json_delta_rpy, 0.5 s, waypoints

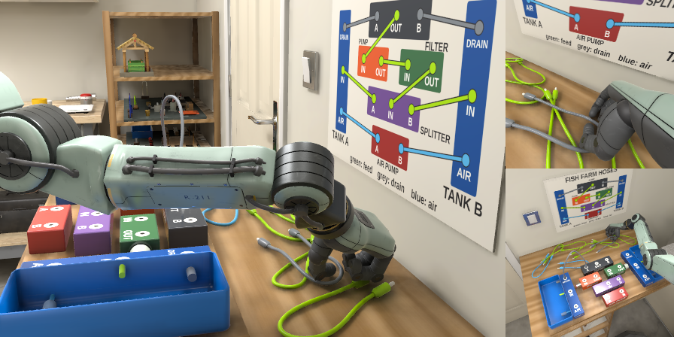R 783 -116 2, -5 42 -90, 98 17 3, 7, tips 22 38 129, 24 75 131, 8 53 88, -13 48 80. Base. Camera 480 -835 371, 22 94 -25, 97 -23 0

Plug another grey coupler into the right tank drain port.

{"arm": {"position": {"x": 0.0, "y": 0.0, "z": 25.0}, "thumb": {"thumb_x": -0.3, "thumb_y": 0.5, "thumb_z": -0.4}, "index": {"index_x": -0.4, "index_y": -0.2, "index_z": -0.3}, "middle": {"middle_x": 0.0, "middle_y": -1.0, "middle_z": 1.3}, "ring": {"ring_x": 0.0, "ring_y": -0.4, "ring_z": -0.9}}, "base": {"forward": 0.0, "left": 0.0, "turn_left": -0.1}}
